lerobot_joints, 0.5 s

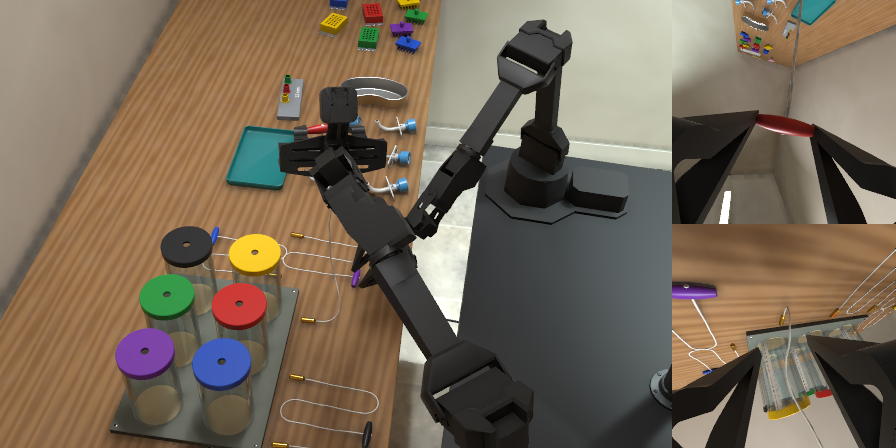R joints 58 14 117 -75 17 99, 373 -86 100, 60 41 -69, -47 88 12, 44. L joints 47 18 53 35 39 -38, 430 -28 476, 36 -90 -23, 93 35 6, 49. Camera 215 918 1241, 14 -69 -71, -98 -21 1
{"right_j1.pos": 57.5, "right_j2.pos": 13.9, "right_j3.pos": 117.2, "right_j4.pos": -74.5, "right_j5.pos": 17.1, "right_j6.pos": 99.3, "right_grip.pos": 67, "left_j1.pos": 46.5, "left_j2.pos": 17.8, "left_j3.pos": 53.4, "left_j4.pos": 35.4, "left_j5.pos": 38.9, "left_j6.pos": -38.0, "left_grip.pos": 74}

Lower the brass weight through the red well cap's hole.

{"right_j1.pos": 56.9, "right_j2.pos": 20.6, "right_j3.pos": 112.3, "right_j4.pos": -81.8, "right_j5.pos": 15.2, "right_j6.pos": 97.3, "right_grip.pos": 67, "left_j1.pos": 45.6, "left_j2.pos": 22.8, "left_j3.pos": 38.8, "left_j4.pos": 34.2, "left_j5.pos": 40.9, "left_j6.pos": -27.8, "left_grip.pos": 59}
